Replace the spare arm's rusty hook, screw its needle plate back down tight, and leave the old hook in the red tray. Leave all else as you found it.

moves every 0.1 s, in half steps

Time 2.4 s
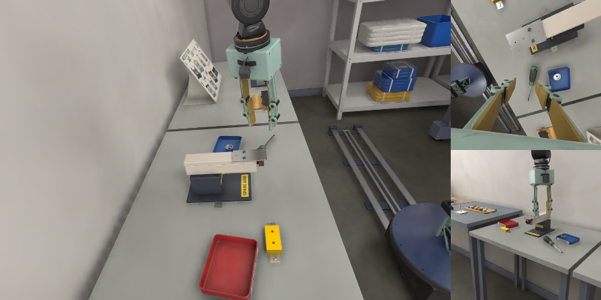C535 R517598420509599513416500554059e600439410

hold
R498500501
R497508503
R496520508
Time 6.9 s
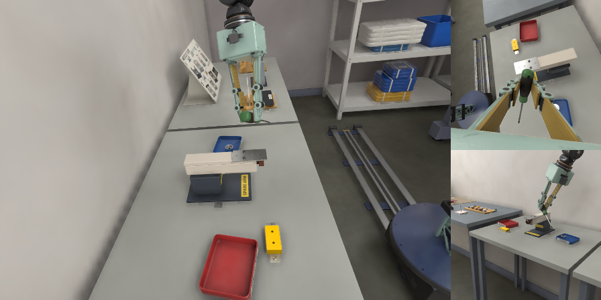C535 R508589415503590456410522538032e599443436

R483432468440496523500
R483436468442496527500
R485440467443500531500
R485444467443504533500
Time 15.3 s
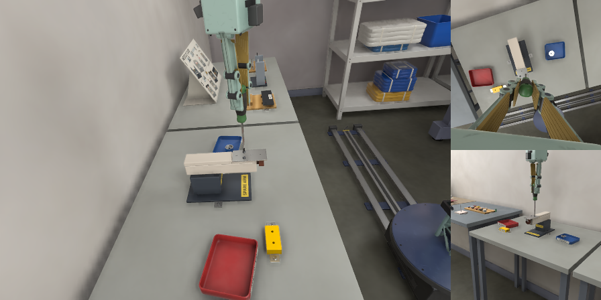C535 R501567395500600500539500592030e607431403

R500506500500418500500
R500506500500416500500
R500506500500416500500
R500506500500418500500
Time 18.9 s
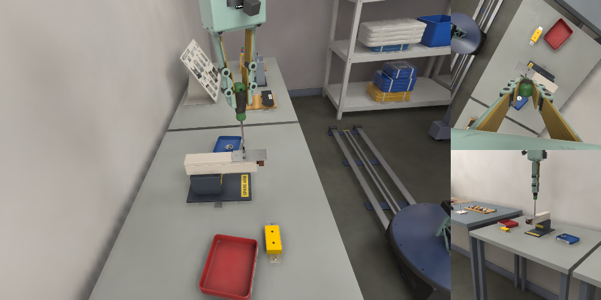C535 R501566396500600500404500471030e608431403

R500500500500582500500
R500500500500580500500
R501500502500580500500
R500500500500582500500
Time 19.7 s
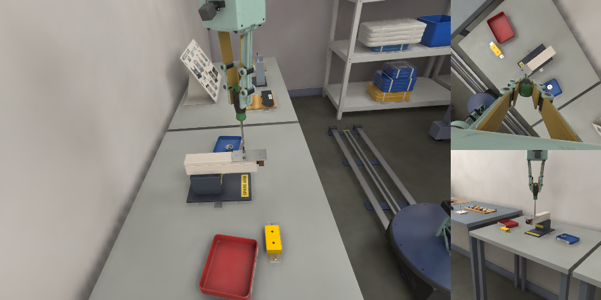C535 R501566396500600500440500580030e608431403

R500500500500582500500
R500498500500582500500
R500498500500582500500
R502500499500580500500
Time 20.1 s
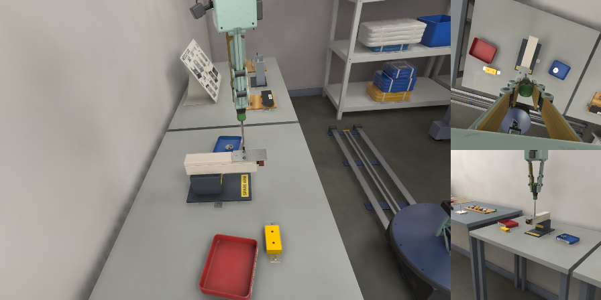C535 R501566396500600500490500599030e608431403

R500500500500580500500
R500500500500580500500
R500500500500582500500
R502500499500582500500
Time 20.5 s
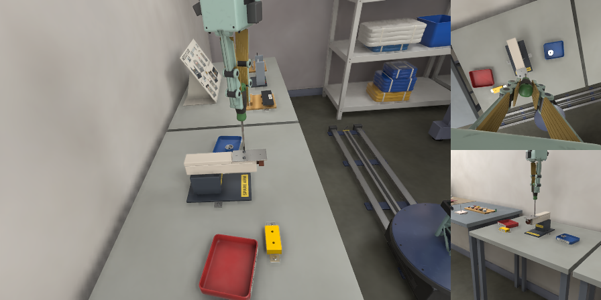C535 R501566396500600500555499584030e608431403

R500498500501580502500
R500498500501582502500
R499500498500582500500
R499500498498580501500
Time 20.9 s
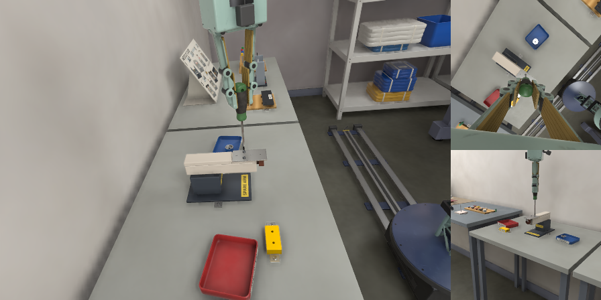C535 R501566395500600501593500537030e608431403

R500500500500580500500
R500500500500572500500
R500510500500542500500
R500514500500502500500
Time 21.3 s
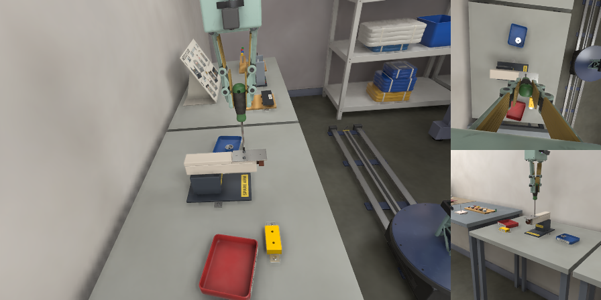C535 R501567395500600500599500489030e608431403

R502510499500460500500
R500506500500430500500
R500506500500418500500
R501506502500416500500
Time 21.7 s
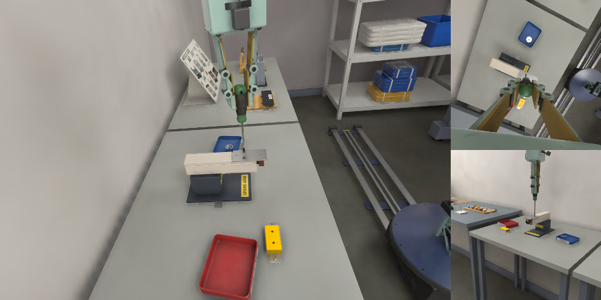C535 R501567395499600500595501531030e608431403

R500506500502416499500
R500506500502418499500
R500506500502416499500
R499506503499416498500
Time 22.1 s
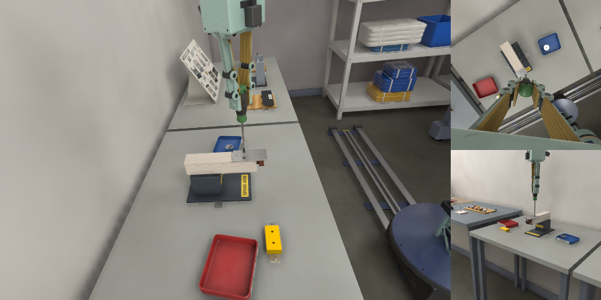C535 R501567395499600500560500580030e608431403

R499506503499416498500
R500506500502416499500
R502506499503416501500
R500506500502416499500
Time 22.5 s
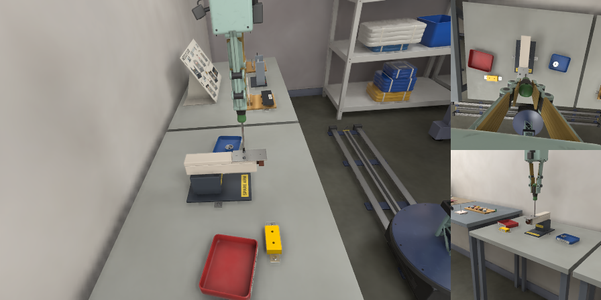C535 R502567395499600500503500600030e608431403

R498506501501418497500
R498506501500416500500
R500506500501416502500
R500506500502416499500
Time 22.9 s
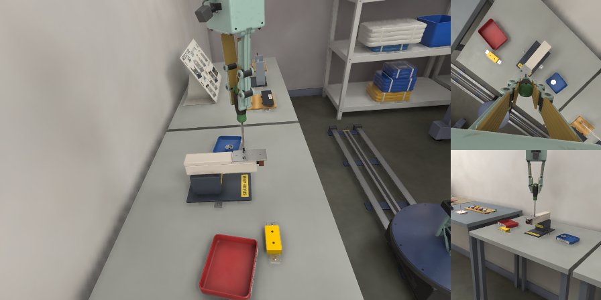C535 R501567396499600500445500584030e608431403

R497506499502418499500
R500506500502416499500
R501506502500416500500
R500506500500416500500
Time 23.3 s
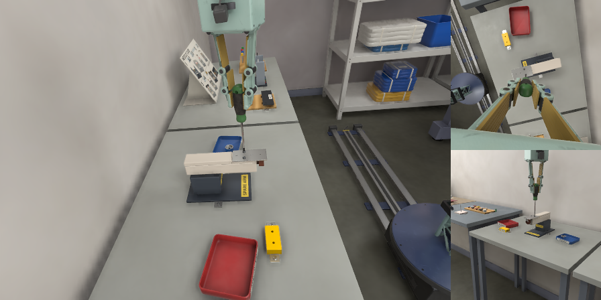C535 R501567396500600500410500544030e607432403

R500506500500418500500
R499506498503418501500
R499506498502416499500
R500506500500416500500
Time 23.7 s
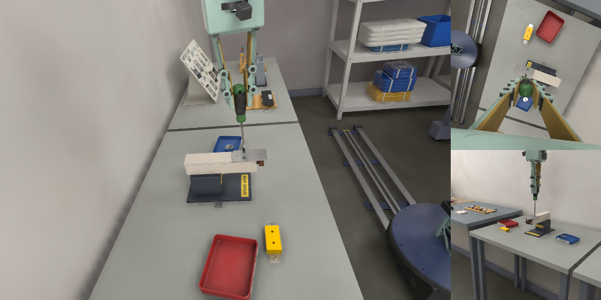C535 R501567395500600500403500477030e607432403

R500506500500416500500
R500506500500416500500
R499506498502418499500
R500506500501418502500
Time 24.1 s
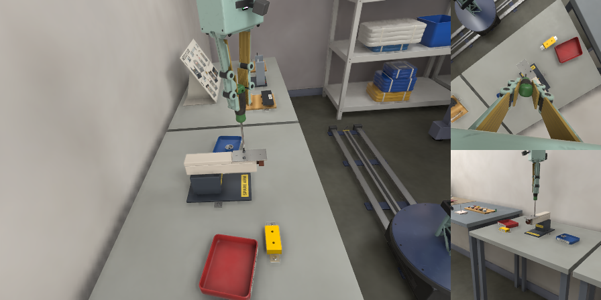C535 R501567395500600500428500431030e607432403

R502506499501416502500
R500506500500416500500
R499506498500432500500
R500506500500464500500
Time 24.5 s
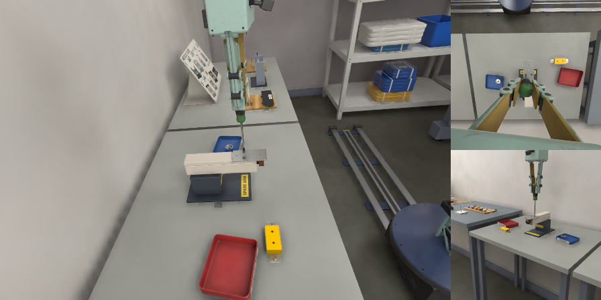C535 R501567395500600500484500401030e607432403

hold
hold
R500498500500498500500
R500490500500504500500
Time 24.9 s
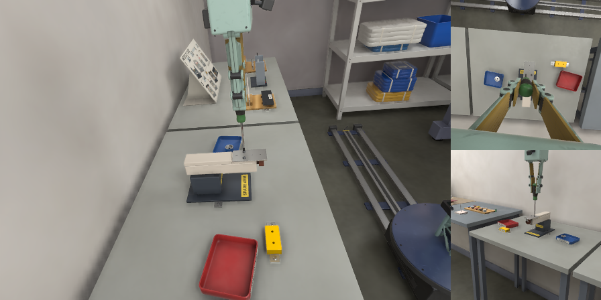C535 R501567395500600500488500401030e607432403

R500490500500532500500
R500494500500564500500
R500500500500578500500
R500500500500580500500
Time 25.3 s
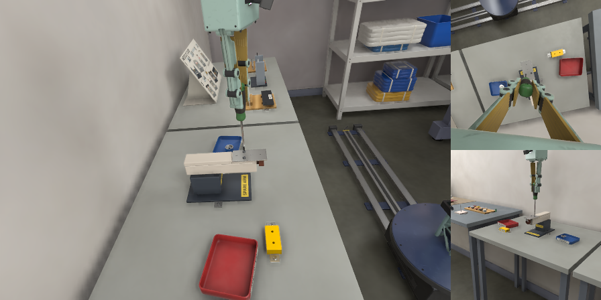C535 R501566395500600500451500413030e608431403

R498500501500582500500
R498500501500582500500
R500498500500580500500
R501498502500580500500
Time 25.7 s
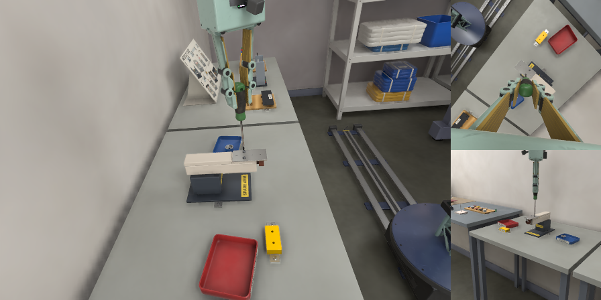C535 R501566395500600500410500456030e608431403

R501500502500582500500
R500500500500582500500
R502500499500580500500
R502500499500580500500
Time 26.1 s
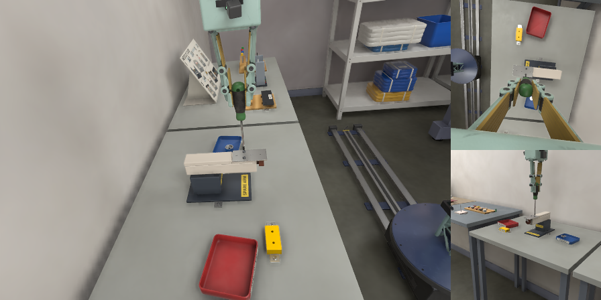C535 R501566396500600500400500509030e608431403

R500500500500580500500
R500498500500582500500
R500498500500582500500
R500500500500582500500
